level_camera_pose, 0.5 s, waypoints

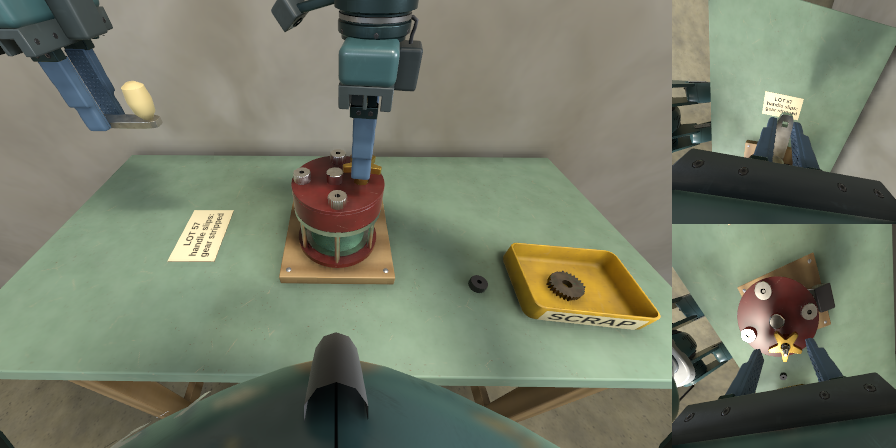R 34 176 293, 0 100 0, 16 0 99, 60. L -275 140 318, 0 100 0, 2 0 100, 21. Base. Head 0 46. Camera 357, 0 72 70, 100 0 0
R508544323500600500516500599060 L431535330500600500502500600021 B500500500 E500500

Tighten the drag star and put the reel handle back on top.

R515534320500600500476500597060 L431535330500600500503500600000
